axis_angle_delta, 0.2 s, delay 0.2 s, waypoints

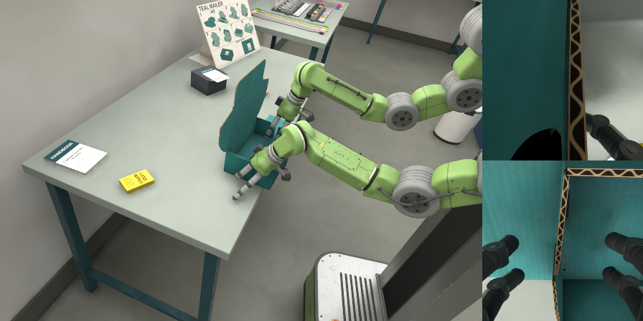R 544 -238 845, 24 -6 -97, 22 98 -1, 79, tips 18 -48 147, 18 47 147, -18 48 146, -18 -47 147. L 618 -9 814, 49 -19 -85, 31 95 -3, 126, tips 18 101 130, 18 -107 124, -18 -5 145, -18 15 142. Base. Camera 597 739 1506, 4 -76 -65, -98 -17 13

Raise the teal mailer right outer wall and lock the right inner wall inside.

right position: -0.7 -2.1 5.0; rotation: 0.49 0.46 0.74 5.9; gripper: 8.0; thumb: 0.0 0.0 0.0; index: 0.0 0.0 0.0; middle: 0.0 0.0 0.0; ring: 0.0 0.0 0.0
left position: -0.1 0.2 -2.2; rotation: 0.28 -0.50 0.82 0.6; thumb: 0.0 0.0 0.0; index: 0.0 0.0 0.0; middle: 0.0 1.2 -0.5; ring: 0.0 -1.3 -0.4
base: 0.0 0.0 -0.1
